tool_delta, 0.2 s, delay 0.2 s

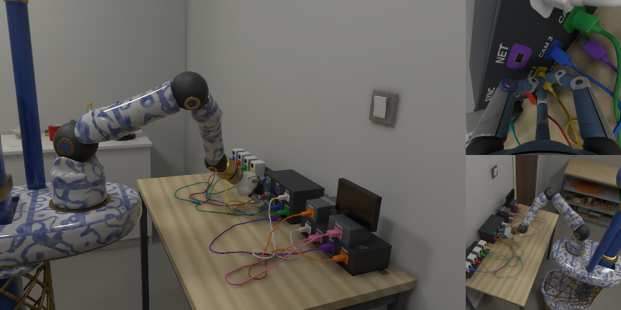R 141 506 1226, 72 63 28, -58 78 -24, 7, tips 0 -6 142, 13 5 144, -13 5 145. Base. Camera 547, 1 27 96, 100 -4 0

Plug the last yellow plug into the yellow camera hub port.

R501496506500500500493t500504497i476491485m525493485 B500500500
